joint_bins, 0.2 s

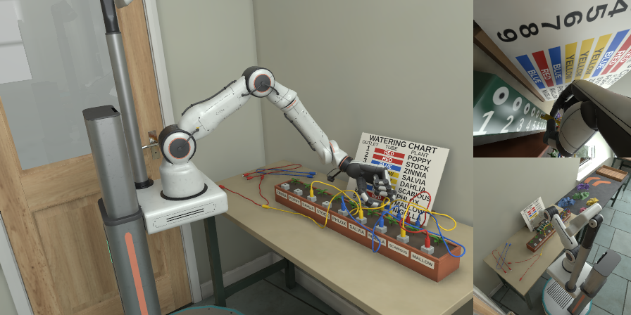R joints 8 55 90 96 -59 -92, 701 -311 871, -25 -79 -56, 95 -31 0, 0, tips 25 52 155, 27 80 156, 10 64 88, -14 62 79, -31 60 72. Torso joints 589. Base. Camera -261 -1296 1558, 36 87 -33, 90 -41 -10

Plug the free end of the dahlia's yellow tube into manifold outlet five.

128 130 128 126 128 131 0 128 127 128 128 129 129 128 128 128 128 127 128 128 128 128 128 128 128 128
